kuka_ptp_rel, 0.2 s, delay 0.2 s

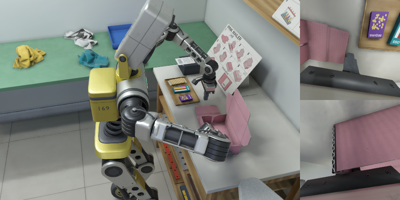R joints 88 29 -126 107 -153 59 -69, 497 -116 26, 64 2 -77, -1 100 3, 10. L joints 96 45 -120 93 93 -64 47, 466 247 56, 0 0 -100, -1 100 0, 0. Torso joints 424. Base. Camera 33 -965 1121, 7 75 -66, 100 -9 0

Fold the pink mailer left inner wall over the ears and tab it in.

R: PTP_REL {A1 -0.28, A2 0.84, A3 0.18, A4 0.14, A5 -0.74, A6 -1.27, A7 0.57}
R: GRIP(4.7)
L: PTP_REL {A1 -0.56, A2 -0.71, A3 0.06, A4 0.03, A5 -0.44, A6 0.37, A7 0.94}
L: GRIP(0.3)
